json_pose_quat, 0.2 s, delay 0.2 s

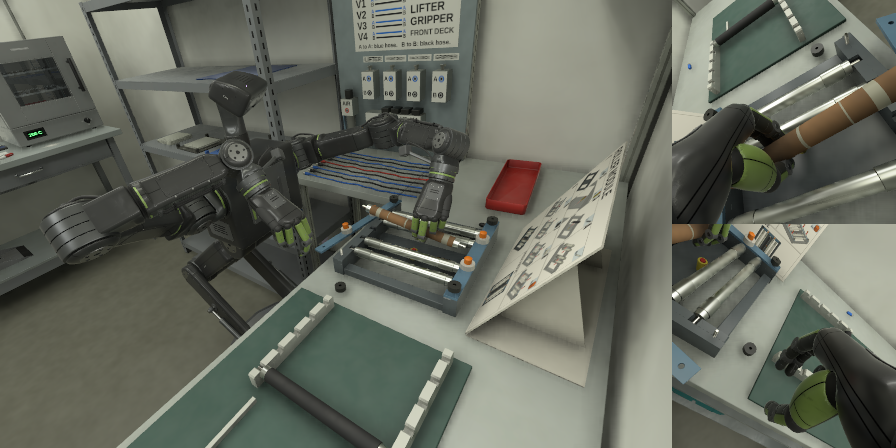R 365 -184 126, -1 0 -100, 100 -1 -1, 38, tips 15 20 125, 23 73 125, 7 74 125, -10 40 66, -22 39 59. L 561 60 67, -11 8 -99, -10 99 9, 0, tips 15 -45 122, 23 -56 124, 5 -55 121, -10 -43 57, -22 -41 51. Base. Camera 835 -605 552, -54 66 -52, 81 57 -11
{"right": {"position": [0.365, -0.184, 0.126], "rotation": [0.003, -0.712, -0.702, 0.000], "gripper": 0.038, "thumb": [0.015, 0.020, 0.125], "index": [0.023, 0.073, 0.125], "middle": [0.007, 0.074, 0.125], "ring": [-0.010, 0.040, 0.066], "little": [-0.022, 0.039, 0.059]}, "left": {"position": [0.561, 0.060, 0.067], "rotation": [0.053, 0.051, -0.996, -0.043], "gripper": 0.000, "thumb": [0.015, -0.045, 0.122], "index": [0.023, -0.056, 0.124], "middle": [0.005, -0.055, 0.121], "ring": [-0.010, -0.043, 0.057], "little": [-0.022, -0.041, 0.051]}, "base": [0.000, 0.000, 0.000]}

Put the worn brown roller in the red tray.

{"right": {"position": [0.364, -0.184, 0.126], "rotation": [0.002, -0.713, -0.701, 0.001], "index": [0.023, 0.073, 0.126], "ring": [-0.010, 0.041, 0.065], "little": [-0.021, 0.039, 0.059]}, "left": {"position": [0.561, 0.060, 0.112], "rotation": [0.054, 0.051, -0.996, -0.043], "thumb": [0.017, -0.061, 0.115], "index": [0.021, -0.045, 0.120], "middle": [0.005, -0.052, 0.120], "ring": [-0.011, -0.043, 0.056], "little": [-0.021, -0.041, 0.051]}}
